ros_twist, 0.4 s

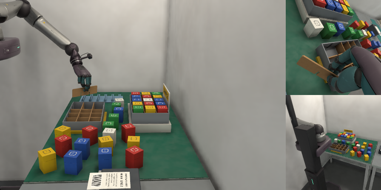R 452 199 109, -3 -5 -100, 65 -76 2, 0, tips 15 38 124, 24 52 125, 6 52 125, -10 43 56, -22 42 51. Base. Camera 667 -1239 520, 7 95 -29, 100 -6 3

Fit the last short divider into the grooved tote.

twist: {linear: {x: 0.025, y: -0.109, z: 0.001}, angular: {x: -0.05, y: -0.02, z: -0.72}}
gripper: {position: 0.000}
thumb: {thumb_x: 0.000, thumb_y: 0.000, thumb_z: 0.000}
index: {index_x: 0.000, index_y: 0.000, index_z: 0.000}
middle: {middle_x: 0.000, middle_y: 0.000, middle_z: 0.000}
ring: {ring_x: 0.000, ring_y: 0.000, ring_z: 0.000}
little: {little_x: 0.000, little_y: 0.000, little_z: 0.000}
cmd_vel: {linear: {x: 0.000, y: 0.000}, angular: {z: 0.000}}
